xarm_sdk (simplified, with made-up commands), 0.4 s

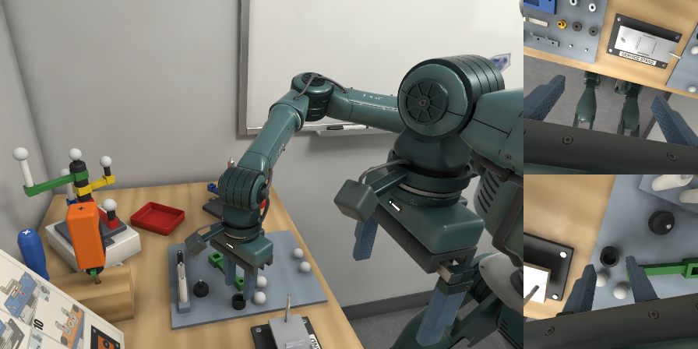R 519 -167 57, 0 0 -100, 51 -86 0, 38. L 414 78 271, 0 0 -100, 0 -100 0, 110. Base. Camera 645 306 555, -28 -84 -47, -96 29 5
right.set_servo_cartesian([519.1, -167.4, 57.3, 179.9, -0.1, 30.4])
right.set_gripper_position(297)
left.set_servo_cartesian([413.9, 77.8, 271.4, -180.0, 0.0, 0.0])
left.set_gripper_position(850)
base.move(0.0, 0.0, 0.0)

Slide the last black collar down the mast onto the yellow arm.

right.set_servo_cartesian([520.1, -165.8, 52.5, 179.9, -0.3, 30.4])
left.set_servo_cartesian([413.9, 77.7, 271.4, -180.0, 0.0, 0.0])
base.move(-0.1, 0.0, 0.0)
